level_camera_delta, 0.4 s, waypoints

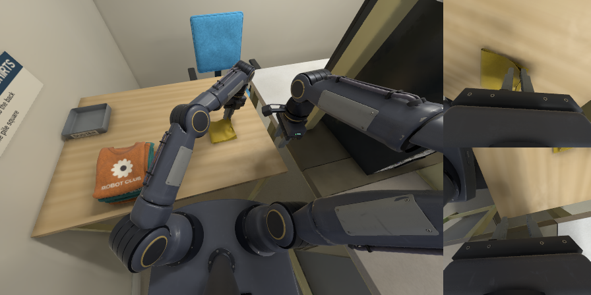R 215 449 314, 0 100 0, -9 0 100, 40. L 28 548 523, -25 96 -13, 85 29 44, 15. Base. Head -5 58. Camera 586, 0 85 53, 100 0 0

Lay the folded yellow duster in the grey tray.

R500500500 L513480505507502487505 B500500500
